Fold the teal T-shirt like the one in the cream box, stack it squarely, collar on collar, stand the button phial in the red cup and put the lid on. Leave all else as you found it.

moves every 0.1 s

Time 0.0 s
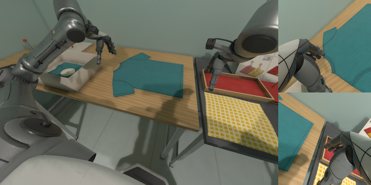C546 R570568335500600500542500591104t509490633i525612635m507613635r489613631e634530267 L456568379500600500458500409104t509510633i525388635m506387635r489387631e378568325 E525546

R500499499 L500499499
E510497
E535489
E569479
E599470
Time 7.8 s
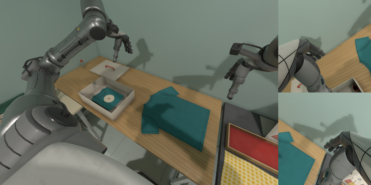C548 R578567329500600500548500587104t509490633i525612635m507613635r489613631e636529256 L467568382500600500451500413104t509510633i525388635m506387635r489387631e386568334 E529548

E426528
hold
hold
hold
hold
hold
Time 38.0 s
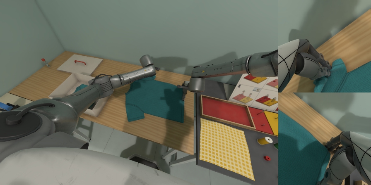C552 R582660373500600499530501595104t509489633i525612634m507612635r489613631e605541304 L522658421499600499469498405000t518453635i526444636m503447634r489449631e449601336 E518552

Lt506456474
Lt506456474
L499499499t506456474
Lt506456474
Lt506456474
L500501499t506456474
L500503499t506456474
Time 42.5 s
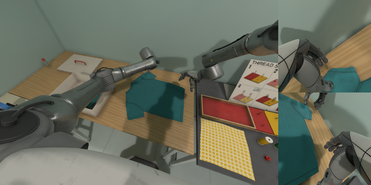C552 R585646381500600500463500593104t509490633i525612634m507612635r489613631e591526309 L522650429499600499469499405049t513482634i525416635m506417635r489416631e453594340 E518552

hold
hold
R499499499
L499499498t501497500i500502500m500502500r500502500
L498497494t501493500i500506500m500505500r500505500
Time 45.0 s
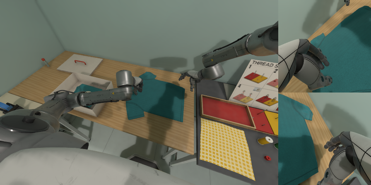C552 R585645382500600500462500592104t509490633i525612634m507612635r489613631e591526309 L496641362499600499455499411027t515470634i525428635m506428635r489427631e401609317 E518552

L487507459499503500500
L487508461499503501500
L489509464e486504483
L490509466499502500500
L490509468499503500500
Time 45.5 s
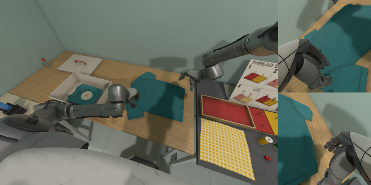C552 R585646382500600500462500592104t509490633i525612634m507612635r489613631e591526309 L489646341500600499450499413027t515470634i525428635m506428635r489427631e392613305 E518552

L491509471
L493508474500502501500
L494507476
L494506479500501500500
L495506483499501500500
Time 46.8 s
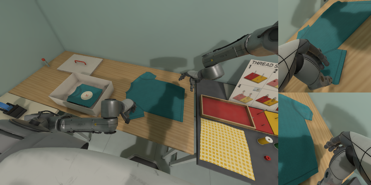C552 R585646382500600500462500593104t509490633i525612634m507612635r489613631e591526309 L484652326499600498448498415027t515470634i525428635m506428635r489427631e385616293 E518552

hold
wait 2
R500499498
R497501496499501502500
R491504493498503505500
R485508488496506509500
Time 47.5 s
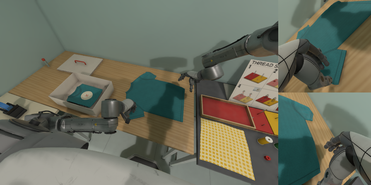C552 R583646381496600499464500593104t509490633i525612634m507612635r489613631e592527309 L484652326499600498448498415027t515470634i525428635m506428635r489427631e385617293 E518552

R479511484495508513500
R472512480493510517500
R465511477492513520500
R460510476490515524500e508516499
R456507476489517527500e507517499
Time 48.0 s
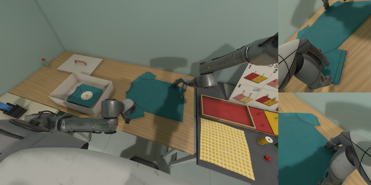C552 R565652370464593489484505599104t509490633i525612634m507612635r489613631e597532308 L484652326499600498448498415027t515470634i525428635m506428635r489427631e385617293 E518552

R452502477487520530500e512521497
R450496478486523533500e514521495
R451490482485525536500e515524494
R454483487484527538500e515523493
R460478493482529539500e516525492
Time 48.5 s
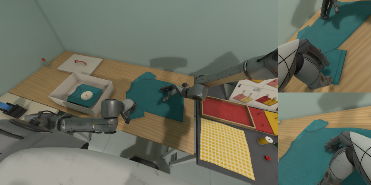C552 R538648361415552497516532594104t509490633i525612634m507612635r489613631e605543305 L484652326499600498448498415027t515470634i525428635m506428635r489427631e385616293 E518552

R468474500481531540500e518526489
R480473506480533541500e519528487
R492473510479536541500e517527487
R505478513478538541500e519527484
R517481517478539541500e519529482
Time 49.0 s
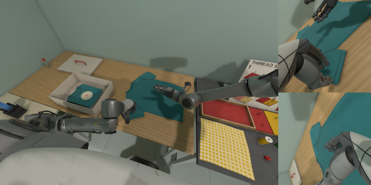C552 R529632367412493547524579557104t509490633i525612634m507612635r489613631e614555298 L484652326499600498448498415027t515470634i525428635m506428635r489427631e385617293 E518552

R527482521478540541500e520526480
R535484522477540541500e519525479
R541490518476540541500e519522478
R545498510476539540500e518521477
R545506501475538539500e517521476
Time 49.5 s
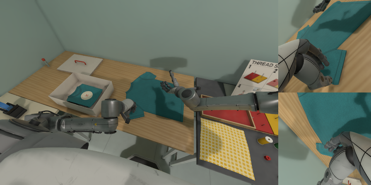C552 R550626380480484597480597512104t509490633i525612634m507612635r489613631e625566287 L485652326499600498448498415027t515470634i525428635m506428635r489427631e385616293 E518552

R543513492474537538500e517519475
R538517483474535537500e515517476
R531519475475532534500e515515475
R524520469475530532500e513513476
R516519464475527530500e512511477
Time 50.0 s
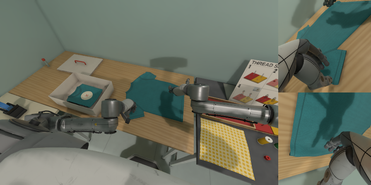C552 R570636372532531590429571500104t509490633i525612634m507612635r489613631e633574274 L484652326499600498448498415027t515470634i525428635m506428635r489427631e385616293 E518552

R509516461475524528500e511509478
R502512459476522526500e510508479
R497508458476520524500e509507480
R494504458477517522500e508505481
R491501460479515520500e507505482
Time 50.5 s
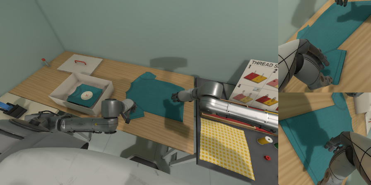C552 R572646346531584544405528514104t509490633i525612634m507612635r489613631e639579261 L484652326499600498448498415027t515470634i525428635m506428635r489427631e385616293 E518552

R490498463481513517500e506503485
R489495465482510515500e506501486
R489493469484508514500e505500488
R490493472486507512500e504501489
R492493477488506509500e503501492
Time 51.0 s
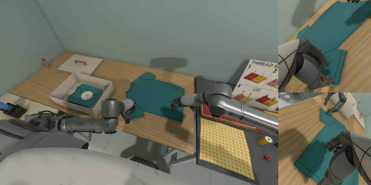C552 R566644327511599512404508527104t509490633i525612634m507612635r489613631e642580253 L484652326499600498448498415027t515470634i525428635m506428635r489427631e385617293 E518552

R492493481490504507500e502500495
R494494486493502506500e501500496
R496496490495501504500e501500497
R498498494497501502500
R499499498
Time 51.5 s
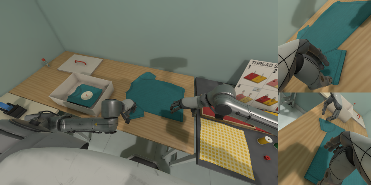C552 R562642320502600499405502530104t509490633i525612634m507612635r489613631e643580250 L484652326499600498448498415027t515470634i525428635m506428635r489427631e385617293 E518552

hold
hold
hold
R499501499t501505501i500494501m500496501r500497500
R499503499t501508501i500490501m500493501r500494500
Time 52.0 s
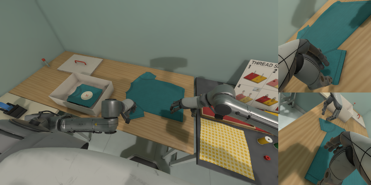C552 R562642320502600499405502530100t509493634i525608635m507610635r489611632e643580251 L484652326499600498448498415027t515470634i525428635m506428635r489427631e385617293 E518552

R499505499t502511501i500488501m500490501r500491500
R499505499t502510500i500489500m500489500r500490500 L500500499
R499504499t502510500i500490500m500489500r500489500
R500504499t502509500i500490500m500489500r500489500 L500500499
R500505499t502510500i500489500m500489500r500489500 L500501499
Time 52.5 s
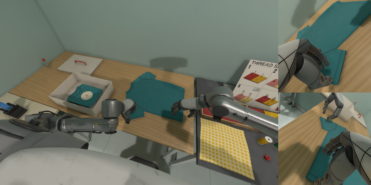C552 R562645320502600499405502530070t511507634i525592635m507595636r489596631e643582250 L485652326499600498448498415027t515470634i525428635m506428635r489427631e385617293 E518552

R499505499t502510500i500489500m500489500r500490500
R499504499t502510500i500489500m500489500r500490500 L499501499
R499504499t502509500i500493500m500489499r500489500 L499501499
R499505499t502509500i500495500m500494499r500489500 L499501499
R499505499t500502500i500496500m500495500r500495500 L500501499
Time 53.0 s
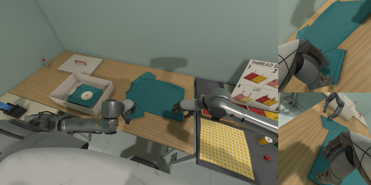C552 R562648320502600499405502530038t514523634i525577635m507578635r489578632e642584250 L484653326499600498448498415027t515470634i525428635m506428635r489427631e385617293 E518552

R499505499t500503500r500496500 L500502499
R499505500t500502500m500499500 L500502499
R500505500t501517497i499491498m500496499 L500502499
R500504499t500502500i501500500m500499500
R499505499i500502500 L500502499
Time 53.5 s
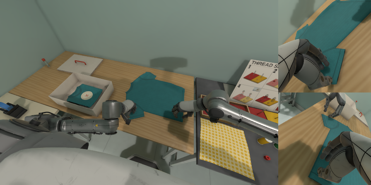C552 R562651320502600499405502530026t515531633i525572635m507574635r489575632e641585250 L485654326499600498448498415027t515470634i525428635m506428635r489427631e385617292 E518552

R499505499 L499502499
R499505499 L499502499
R500505499 L500502499
R500505499 L500502499
R500505499 L500502499
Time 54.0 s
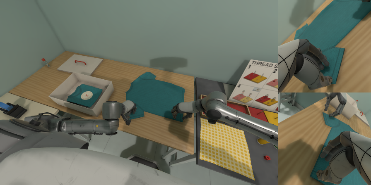C552 R562654320502600499405502530032t515526634i524575635m507575635r489575632e641587250 L485656326499600498448498415027t515470634i525428635m506428635r489427631e385618291 E518552

R499505499 L500503499
R499505499 L500503499e500498503
R500505499 L499503499e499498503
R500505499 L499503499
R500505499 L500504499
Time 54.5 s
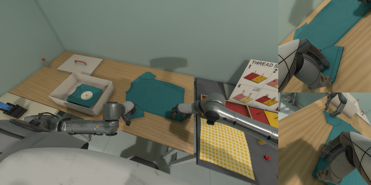C552 R562657320502600499405502530032t515526634i524575635m507575635r489575632e640589250 L485658326499600498448497415027t515470634i525428635m506428635r489427631e385617291 E518552

R500505499 L500504499
R499506499 L500504499
R499506499 L500505499
hold
R500501499m500501500
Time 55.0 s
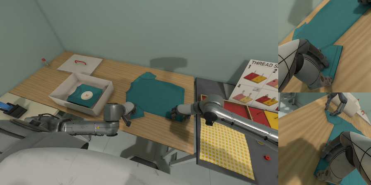C552 R562660320502600499405502530032t515526634i524575635m507574635r489575632e639590250 L485660326499600498448498415026t515470634i525428635m506428635r489427631e385618291 E518552

hold
hold
R500501499500500499500t501504500i500498500m500497500r500496500 Lt501495500i500503501m500502501r500504500
R499501500t501505500i500496500r500495500 Lt501494500i500504501m500504501r500505500
Rt501505500m500496500r500494500 Lt501494500i500505500m500504500r500505500
R499501500t501504500i500496500m500496501r500494500 Lt501495500i500507500m500506500r500505500
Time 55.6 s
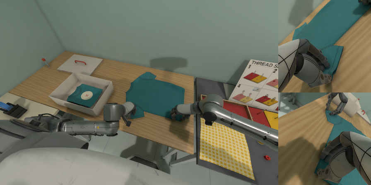C552 R561660321502600499405503530025t515530634i524571635m507571635r489570632e639590250 L485659326499600498448498415017t516464635i525432636m506432635r489432631e385618291 E518552

R498501499t501504500i500496500m500496501r500494500 Lt501495500i500507500m500506500r500505500
Rt501504500m500496500r500494500 Lt501495500i500507500m500505500r500505500
R499501499t501504500i500496500m500495500r500494500 Lt501495500i500508499m500506500r500505500
R499501500t501504500i500496500m500496500r500494500 Lt501495500i500508499m500506500r500505500
R499501500t501505500i500496500m500496500r500494500 Lt501495500i500507500m500506500r500506500
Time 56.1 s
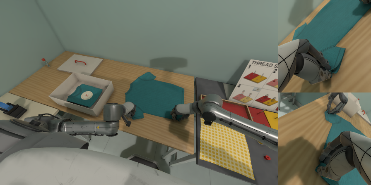C552 R560660321503600499405503530013t516535634i524565635m507564635r489560632e639591251 L485659326499600498448498415000t517458635i525443636m506441636r489440632e385618291 E518552

R499501499t501505500i500496500m500496500r500494500 Lt501495500i500506500m500506500r500506500
R498501499t501505500i500496500m500496500r500494500 Lt501494500i500506499m500506500r500506500
Rt501505500i500496500m500496500r500494500 Lt501492499m500506499r500505500
Rt501505500i500496500m500495500 Lt502480493i497512496m500505498
Rt501506500i500496500m500495500 Lt505464483i494521491m499509495
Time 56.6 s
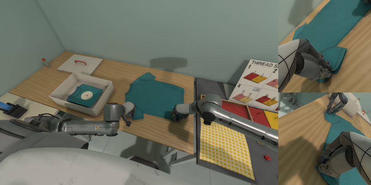C552 R560660321503600499405503530002t517541635i525560635m507559635r489552632e638591251 L485659326499600498448498415000t517456636i526444636m507448635r489448632e385618291 E518552

Rt501506500i500495500m500495500 Lt507453473i491528486m499511493
Rt501507499i500495500m500495500 Lt507455474
Rt501503499i500494500m500494500 Lt505461476
Ri500493498m500496499 Lt505463477m501502499
Rt503522493i498490496m499494497 Lt505464477
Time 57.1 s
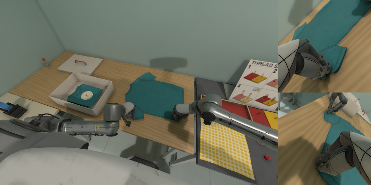C552 R560659321503600499405503530000t517540636i525554636m507555636r489552632e639591251 L485660326499600498448498415000t519447633i527446636m505458629r489449631e385618291 E518552

Rt505538483i496484492m499491494 Lt505464477
Rt507549473i495483489m498486492 Lt505463477
Rt507548473i496481489 Lt505463477
Rt507547473 Lt505463477
Rt507547474 Lt505463477
R500501499t507547474 Lt505463477
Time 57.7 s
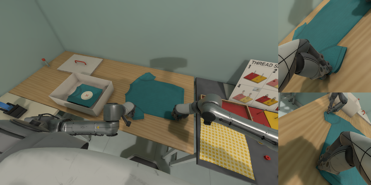C552 R560659321503600499405503530000t517543635i524551634m510556636r489552632e638591251 L485660326499600498448498415000t519447633i528445636m506457630r489448632e385618291 E518552

R500500498t507547473 L500500499499500501500t505463477
R500499496t507547474 L499498498498500502500t505463477
R499497495t507546474 L499497497497500502500t505463477
R499495494t507546474 L499496497496501503500t505463478
R499495493t507546474 L499495497496501503500t505464478
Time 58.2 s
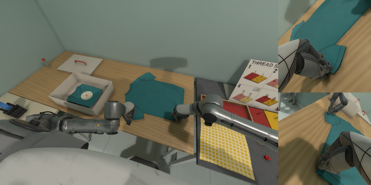C552 R560658319503600499405503530000t517544635i524551634m509556636r489552632e639591250 L484659325495600493447491416000t519446633i528444636m506457630r489448632e386617293 E518552

R499496493t507546474 L499495496495500503500t505463477
R499497492500500501500t507546474 L498497495495499503500t505463477m499502499
R498497491t507546474 L498497495495499504500t505463477
R498497491t507546474 L498497494494499504500t505463477
R498498491500500501500t507546474 L498497493494499503500t505463477
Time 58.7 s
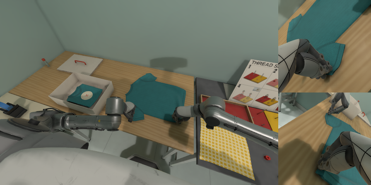C552 R559657315502600499405502530000t517544635i524551634m509556636r489552632e640590247 L483657322490598483449480416000t519446633i528444636m506457630r489448632e388617297 E518552

R498498490t507546474 L498498493494499503500t499506502i497504499m501489506r500498500
R498499490t507546474 L497499493495499504500t499508501i497501499m501489505r500496500
R498499491t507546474 L498499493495499503500t499507501
R497499492501500501500t507546474 L498499494495499503500
R497499492t507546474 L498499494496499503500t499504500i499501499m500492504
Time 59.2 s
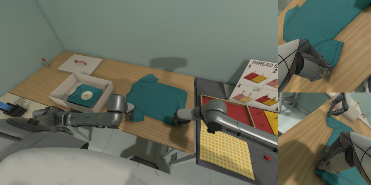C552 R558656311500600500405500531000t517544635i524551634m509556636r489552632e641590243 L482657319485595474452470417000t518452634i526444636m506453631r489445632e390617299 E518552

R498499493t507546474 L498499495497500502500t500501500i499502499
R499499494t507546474 L499499495497500501500t500500499m500493504
R499500496t507546474 L499499497t500500499i500500499
Rt507546474 Lt500501499
Rt507546474 Lt500500499m500494503
Rt507546474
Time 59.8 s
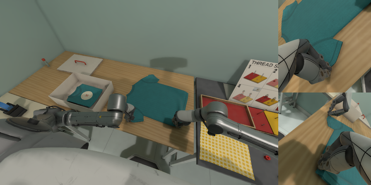C552 R557657309500600500405500531000t517544635i524551634m509556636r489552632e641591242 L481657317483594470453466418000t518453633i526445636m506452632r489445632e391617300 E518552

Rt507546474
Rt507546474 L500498499t500502500i501495501m500492503r500498500
Rt507546474 L500495500501500500500t498511501i502486502m500488502r500490500
Rt507546474 L501492501502500499500t496522500i502476501m500478501r500482500e503504497
Rt507546474 L502490502503500498500t496523500i501475501m500483500r500479500e508517483
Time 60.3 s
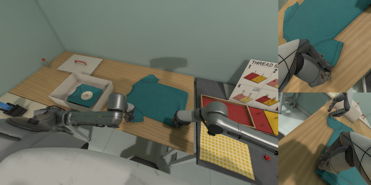C552 R557657309500600500405500531000t517544635i524551634m509556636r489552632e641591242 L481655317483594471453467418005t517461633i526441637m506440636r489439632e391617300 E518552

Rt507546474 L502491502504500498500t498515500m500485500r500486500e514527472
Rt507546474 L501492503504500498500i499493498e517529468
Rt507546474 L501494504505500498500t500501500e514522473
Rt507546474 L501496504505501498500t500499500i499501499e508513482
Rt507546474 L502498504505501498500e503506490
